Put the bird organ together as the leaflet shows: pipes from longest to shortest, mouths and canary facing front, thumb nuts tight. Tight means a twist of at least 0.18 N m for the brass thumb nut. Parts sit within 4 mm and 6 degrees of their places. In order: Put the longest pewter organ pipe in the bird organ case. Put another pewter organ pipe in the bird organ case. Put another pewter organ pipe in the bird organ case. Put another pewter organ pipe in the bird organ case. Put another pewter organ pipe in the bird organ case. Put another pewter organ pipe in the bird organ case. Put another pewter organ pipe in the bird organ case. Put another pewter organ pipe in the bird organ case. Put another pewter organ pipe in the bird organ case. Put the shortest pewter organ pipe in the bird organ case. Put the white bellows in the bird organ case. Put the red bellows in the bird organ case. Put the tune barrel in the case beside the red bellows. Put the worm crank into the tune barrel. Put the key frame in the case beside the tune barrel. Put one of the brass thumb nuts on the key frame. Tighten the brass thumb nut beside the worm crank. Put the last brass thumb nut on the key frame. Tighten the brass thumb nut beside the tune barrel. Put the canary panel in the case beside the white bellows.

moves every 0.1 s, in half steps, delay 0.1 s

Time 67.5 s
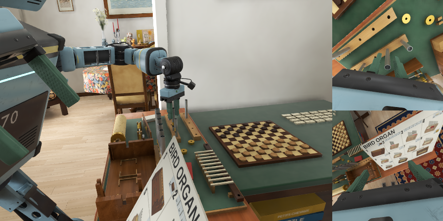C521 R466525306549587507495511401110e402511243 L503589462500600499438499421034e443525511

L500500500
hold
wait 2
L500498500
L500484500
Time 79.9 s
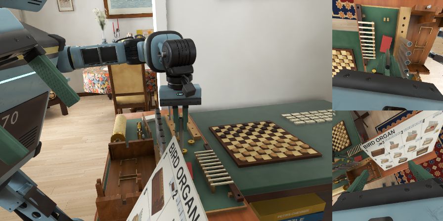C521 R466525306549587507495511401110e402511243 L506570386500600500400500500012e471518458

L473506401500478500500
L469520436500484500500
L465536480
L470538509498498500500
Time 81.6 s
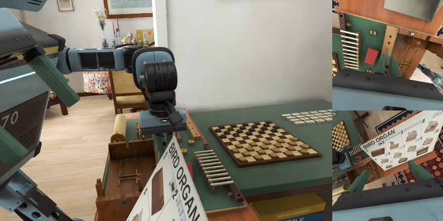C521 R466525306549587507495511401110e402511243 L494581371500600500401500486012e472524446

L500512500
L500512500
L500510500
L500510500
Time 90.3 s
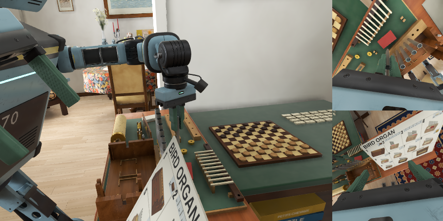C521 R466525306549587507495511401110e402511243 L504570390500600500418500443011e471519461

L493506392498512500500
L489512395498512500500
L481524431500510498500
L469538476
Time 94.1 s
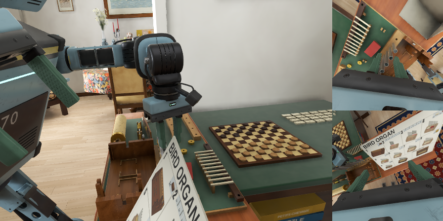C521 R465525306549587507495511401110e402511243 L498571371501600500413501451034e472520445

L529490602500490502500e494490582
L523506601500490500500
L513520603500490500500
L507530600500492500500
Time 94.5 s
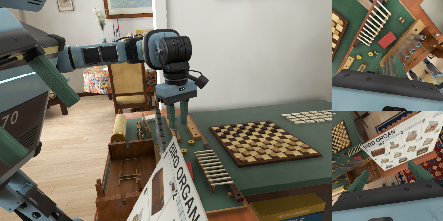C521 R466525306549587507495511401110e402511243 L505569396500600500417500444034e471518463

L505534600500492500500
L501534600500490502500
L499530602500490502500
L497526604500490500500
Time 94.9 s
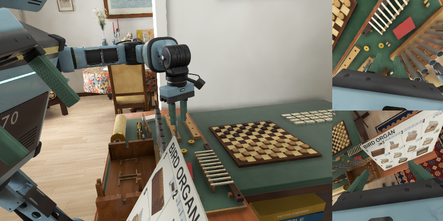C521 R466525306549587507495511401110e402511243 L506576418500600499422499438034e465522482

L497524604502490500500
L497522602502492500500e457502564
L496520588500492500500
L497514564
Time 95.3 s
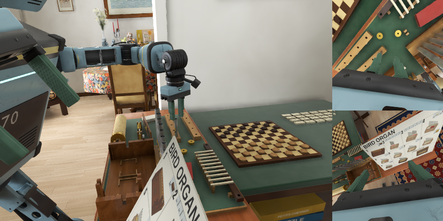C521 R466525306549587507495511401110e402511243 L506581440500600500426500433034e456524498

L496510536500498502500
L499504512
hold
L500500500
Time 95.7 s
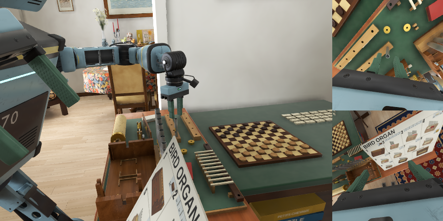C521 R466525306549587507495511401110e402511243 L505583447499600499427499431034e451525503

hold
L500506500
L500520498
L500534500
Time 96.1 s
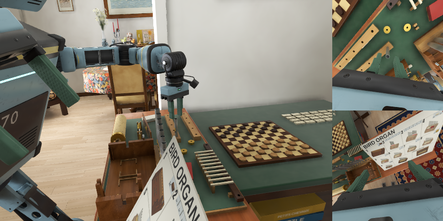C521 R465525306549587507495511401110e402511243 L505584447499600499427499431034e451525503

L500544500
L498544500500498500500
L500540500
L500526500
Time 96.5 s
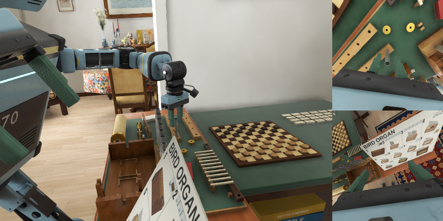C521 R466525306549587507495511401110e402511243 L505593447499600499428499431034e451529503

L500512500
hold
hold
L500498500500500500466
hold
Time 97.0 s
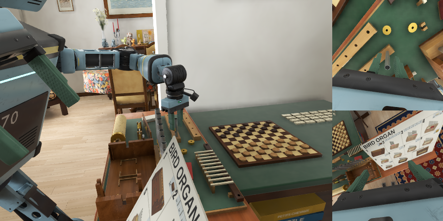C521 R466525306549587507495511401110e402511243 L505595447499600499428499431034e451530503

hold
hold
hold
hold
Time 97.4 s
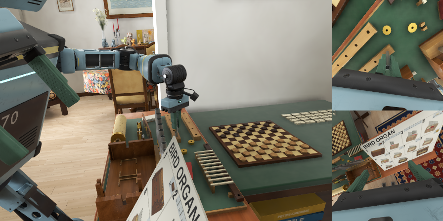C521 R466525306549587507495511401110e402511243 L505595447499600499428499431011e451530503

L500492500
L500476500
L500460500
L500452500
L501448482500502500500
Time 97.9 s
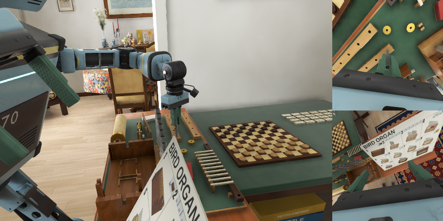C521 R466525306549587507495511401110e402511243 L505590447499600499428499431011e451528503

L501450448500504500500e525474471
L502458418500506500500
L503468402500508500500
L501478396500510500500
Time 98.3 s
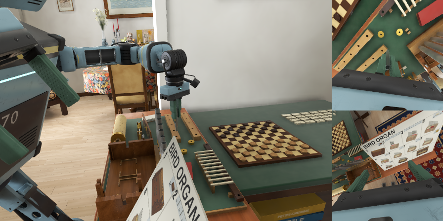C521 R465525306549587507495511401110e402511243 L505580437500600499426499433011e456524498

L501482396500510500500
L501486394500510500500
L501490394500508500500
L501492394498508500500e530490415
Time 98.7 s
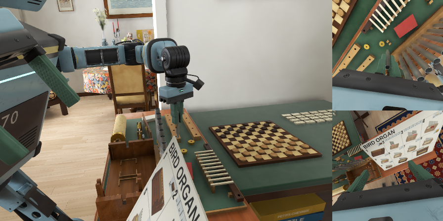C521 R466525306549587507495511401110e402511243 L505575414499600499421499439011e465523481

L501494394498510500500
L499494394500510500500
L499494392500508498500
L499496392500508498500
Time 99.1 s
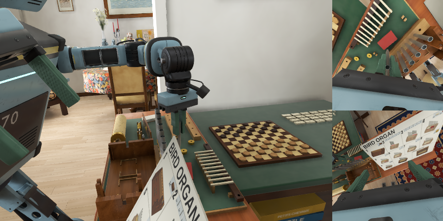C521 R466525306549587507495511401110e402511243 L505574391498600499417498444011e471521461

L497498394500510500500
L493500396498510500500
L489504397498508498500
L482516423500506498500
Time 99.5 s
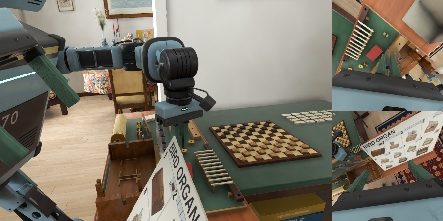C521 R466525306549587507495511401110e402511243 L504573370498600500414498449011e471521438

L471532469500504498500
L470538503
L475534515
L483522511
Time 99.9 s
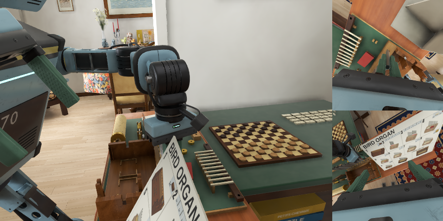C521 R466525306549587507495511401110e402511243 L499579358500600499412500453011e470524431

L492510504500500502500
hold
hold
hold
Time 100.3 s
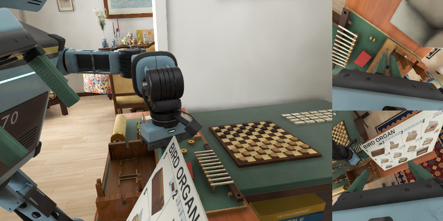C521 R466525306549587507495511401110e402511243 L496582359499600499412499453011e470525433

L500502502
L500506502
L502510502
L502512500
L500512500
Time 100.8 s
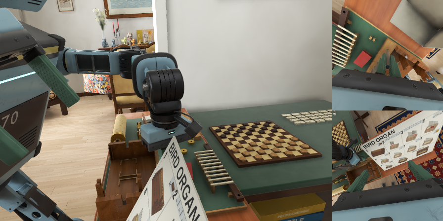C521 R466525306549587507495511401110e402511243 L496583360499600499412499453011e471526433

L500512500
L500510500
L500510500
L500512500
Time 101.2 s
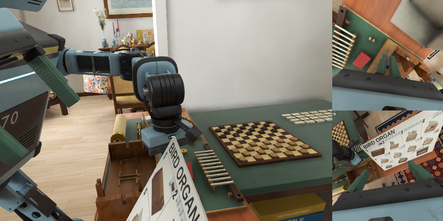C521 R466525306549587507495511401110e402511243 L496586360499600499412499453011e470527433

L500512500
L500512500
hold
hold
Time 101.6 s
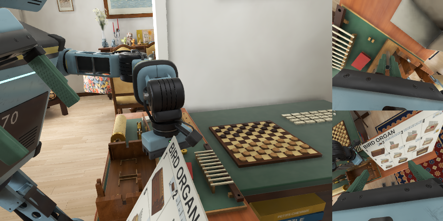C521 R466525306549587507495511401110e402511243 L496588360499600499412499453011e470529433

hold
L500500500500500500513
hold
hold
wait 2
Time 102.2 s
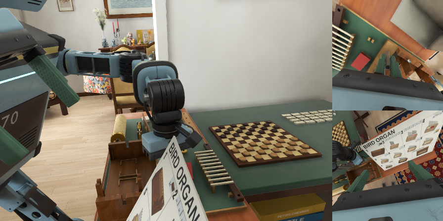C521 R466525306549587507495511401110e402511243 L496589360499600499412499453021e470529433

hold
L500492500
L500474500
L500452502
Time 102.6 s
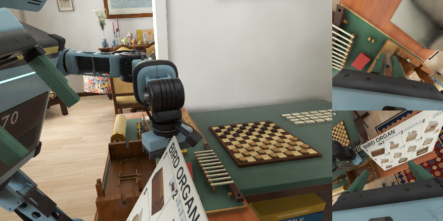C521 R466525306549587507495511401110e402511243 L496587360499600499412499453024e470529433

L500434502
L499426516500504500540
L494432546500514500500
L492446576500524500500
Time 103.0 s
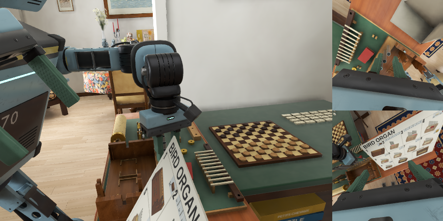C521 R466525306549587507495511401110e402511243 L496575361499600499411499454030e471522435

L489470596500530500500
L487490603500532500500
L485496607500532502500
L485496607502532502500
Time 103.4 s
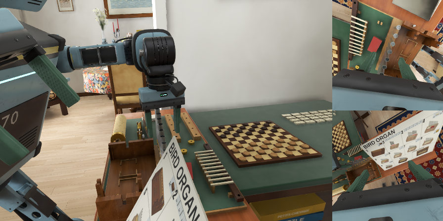C521 R466525306549587507495511401110e402511243 L494567383500600499403499476064e472518455

L483500607502534500500
L483504607500534500500
L483506607500534502500e461502600
L481510605502534502500e455502596
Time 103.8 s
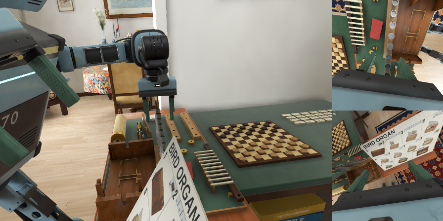C521 R466525306549587507495511401110e402511243 L490567406500600499400500501064e467519478

L481516603502534500500e450508590
L481520603502532500500e444512587
L479522603500532502500e438512583
L479526603500532502500e434512575
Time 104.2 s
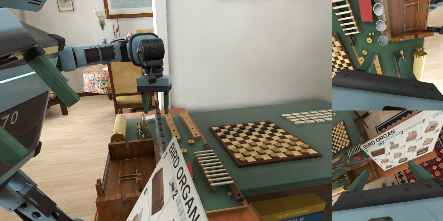C521 R466525306549587507495511401110e402511243 L486571429500600499404500526064e456521498

L481526601502534500500
L481530599502534500500
L481532599500532500500
L483534599500532500500
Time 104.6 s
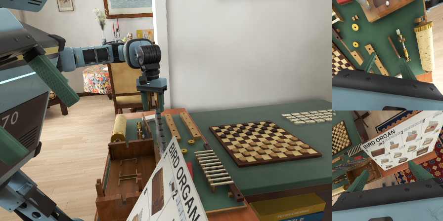C521 R466525306549587507495511401110e402511243 L482577452499600499413500550064e440523514

L485536599502534500500
L485538599502534500500
L487540599500534500500
L487540597500532500500
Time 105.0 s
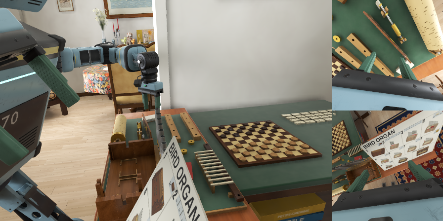C521 R466525306549587507495511401110e402511243 L479585473500600499428500570064e423525524

L487540597500532500500
L487540597502534500500
L487540597502534500500
L490538586500528500500
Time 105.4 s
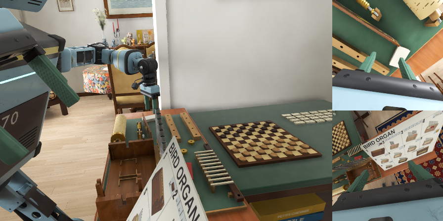C521 R466525306549587507495511401110e402511243 L477594495500600499448500585064e410525529

L493532560500520500500
L496522532500512500500
L497508512
hold
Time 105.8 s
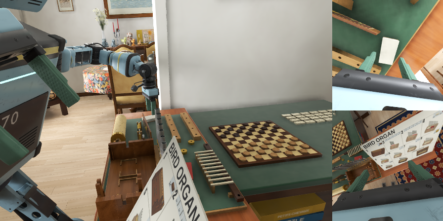C521 R466525306549587507495511401110e402511243 L476600506499600499460501591064e405525530

L500500500
hold
L500504498
L496512494500498500500
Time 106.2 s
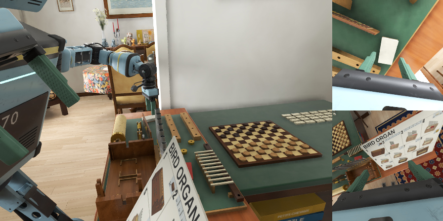C521 R466525306549587507495511401110e402511243 L475600507499600499460501591064e404525530

L496522494500496500500
L498530496
L500532500
L500528500
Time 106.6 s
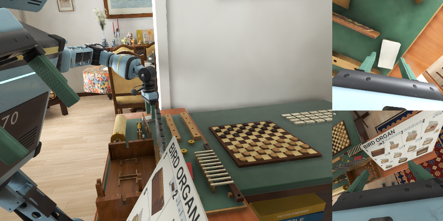C521 R466525306549587507495511401110e402511243 L475604505499600499458501591064e405526530

L500520500
hold
hold
L500500500500500500460
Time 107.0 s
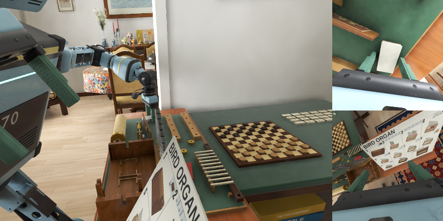C521 R466525306549587507495511401110e402511243 L475609506499600499458501591064e406527530

L500500500500500500460
L500500500500500500460
L500500500500500500460
L500498500500500500490
L500482500500498500490
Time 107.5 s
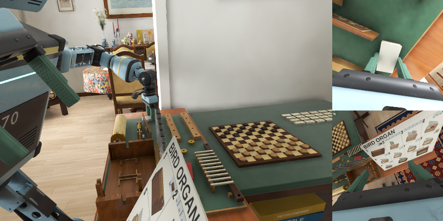C521 R466525306549587507495511401110e402511243 L475609506499600499458501591047e406527530

L504462496500498500490
L521442481500488500500
L540428462500476500500
L545430442500468500500e547490490
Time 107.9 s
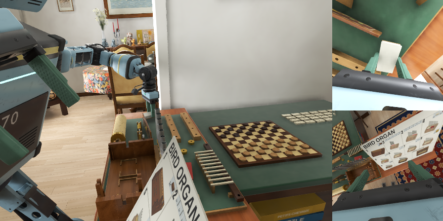C521 R466525306549587507495511401110e402511243 L476603505499600499456501590047e406526530

L536438426500464500500e549492486
L514454411500464500500e545496486
L491476397500466500500
L481482393500466500500
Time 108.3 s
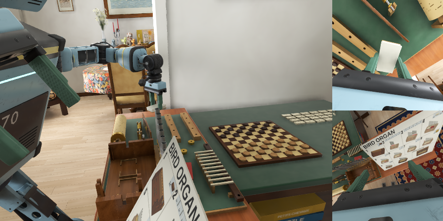C521 R466525306549587507495511401110e402511243 L483588488500600499433500574047e416525527

L477486393500466500500
L477488393498466500500
L477488393498466500500
L477486391500466500500e568500461
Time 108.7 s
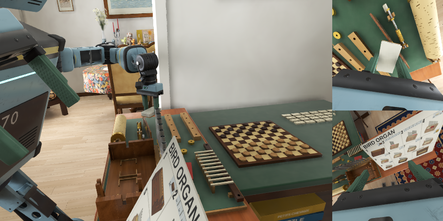C521 R466525306549587507495511401110e402511243 L479585465500600500416500555047e427526523

L477486391500466500500e572496453
L477488393498466500500
L477488393498466500500
L475488393500466502500
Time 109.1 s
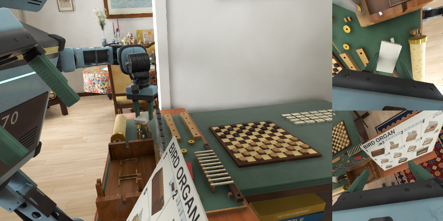C521 R466525306549587507495511401110e402511243 L473582441500600500405500532047e442526512

L477488391500466502500e574498417
L475496391498464500500e568500409
L475508395498464500500e558508409
L475530403500468500500e550520410
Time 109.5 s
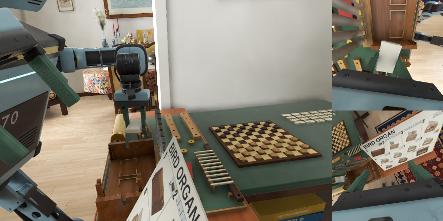C521 R466525306549587507495511401110e402511243 L469580420499600500401499510047e458526494

L476552415500474500500
L485572445498482500500
L493578478
L498568496
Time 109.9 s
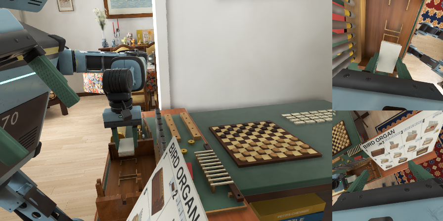C521 R466525306549587507495511401110e403511243 L463590399499600500401499487047e466533477

L500548500
L500524500500500500500
L500508500
hold
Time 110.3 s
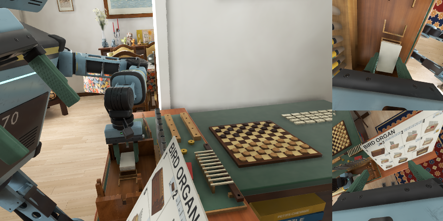C521 R466525307549587507495511401110e403511243 L462601399499600500401499486047e465539476

hold
hold
L500504500
L498508500
L498512500
